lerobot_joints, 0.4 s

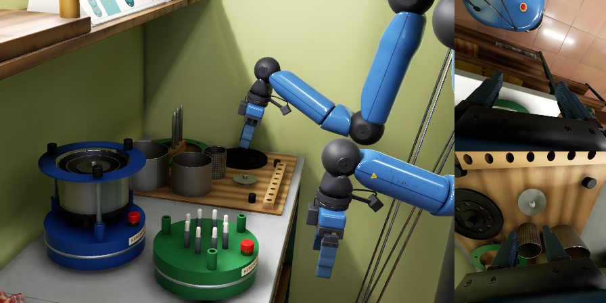R joints 20 4 114 5 -106 -19, 469 -338 135, 23 1 -97, -1 100 1, 45. L joints 6 -25 135 0 -106 -6, 281 235 100, 6 0 -100, 0 100 0, 94. Torso joints 731. Base. Camera 429 1271 719, 5 -93 -36, -100 -8 5
{"right_j1.pos": 20.2, "right_j2.pos": 4.1, "right_j3.pos": 114.0, "right_j4.pos": 5.1, "right_j5.pos": -105.8, "right_j6.pos": -18.9, "right_grip.pos": 48, "left_j1.pos": 5.8, "left_j2.pos": -25.5, "left_j3.pos": 135.0, "left_j4.pos": 0.3, "left_j5.pos": -106.2, "left_j6.pos": -5.9, "left_grip.pos": 100, "t1.pos": 730.8, "forward.pos": 0.0, "left.pos": 0.0, "turn_left.pos": 0.0}

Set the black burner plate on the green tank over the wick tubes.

{"right_j1.pos": 32.2, "right_j2.pos": 10.4, "right_j3.pos": 102.5, "right_j4.pos": 5.6, "right_j5.pos": -101.6, "right_j6.pos": -25.0, "right_grip.pos": 48, "left_j1.pos": 5.7, "left_j2.pos": -25.4, "left_j3.pos": 135.0, "left_j4.pos": 0.2, "left_j5.pos": -106.2, "left_j6.pos": -5.8, "left_grip.pos": 100, "t1.pos": 730.8, "forward.pos": 0.0, "left.pos": 0.0, "turn_left.pos": 0.0}
